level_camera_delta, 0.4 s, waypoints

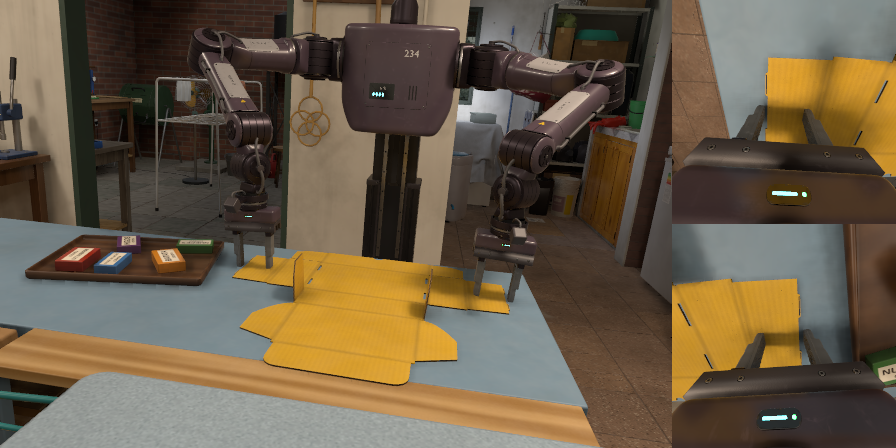R -156 386 1069, 6 100 -1, -98 6 21, 55. L 337 386 963, -6 100 2, -98 -6 21, 55. Base. Camera 1200, 1 26 96, 100 -6 0

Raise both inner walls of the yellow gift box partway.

R510499497500500499499 L491499501500500500499 B500500500
